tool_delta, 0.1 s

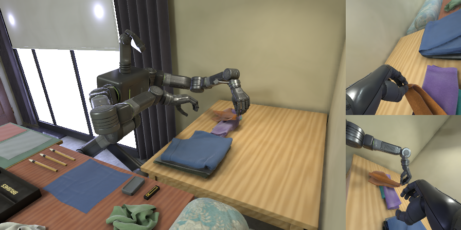R 56 476 1137, 45 88 15, 84 -47 28, 36, tips 15 21 124, 21 72 125, 4 73 125, -12 73 121, -27 76 109. L 320 530 1194, 2 100 -7, -26 8 96, 0, tips 19 -46 121, 22 -59 126, 5 -52 124, -12 -50 122, -28 -52 109. Base. Camera 1413, -3 40 92, 100 7 0

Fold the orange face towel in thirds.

R500500500500500500501t500500500i500500500m500501500r500500500l500500500 L488485520500500497500t503468479i497527487m500508495r500500500l500500500 B500500500
